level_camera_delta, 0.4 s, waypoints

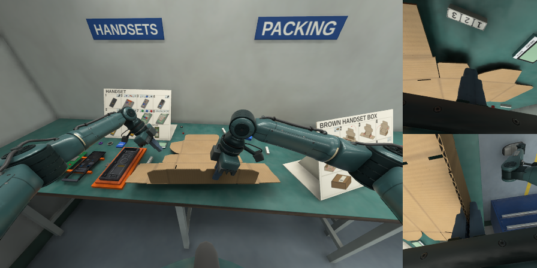R 50 375 296, -26 96 0, 0 0 -100, 3. L -204 432 498, 51 86 -1, 1 0 100, 0. Base. Camera 503, 0 57 82, 100 0 0

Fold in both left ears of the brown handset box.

R501500500500501500497 L503544500500500493500 B500500500
